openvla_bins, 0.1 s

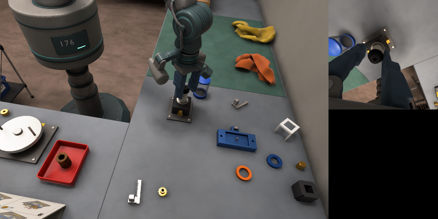R 53 -54 688, -7 64 77, -81 41 -41, 43. Camera 1390, 6 -64 -77

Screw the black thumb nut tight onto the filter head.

128 128 128 128 128 127 121
